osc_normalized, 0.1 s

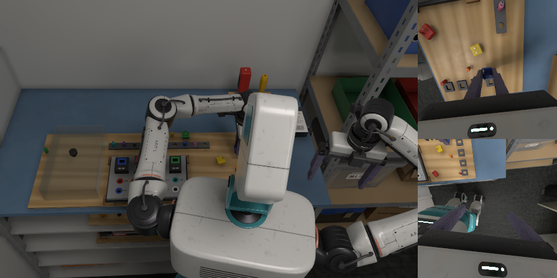R 240 -240 1213, 0 0 -100, 0 -100 0, 128. L 510 24 929, 1 0 -100, 97 23 1, 29. Base. Camera -352 70 2030, 62 5 -78, 16 -98 7

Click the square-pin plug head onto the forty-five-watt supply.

[0.000, 0.000, 0.000, 0.000, 0.000, 0.000, -1.00, -0.051, 0.142, 0.031, 0.000, 0.000, 0.000, 1.00, 0.000, 0.000, 0.000]
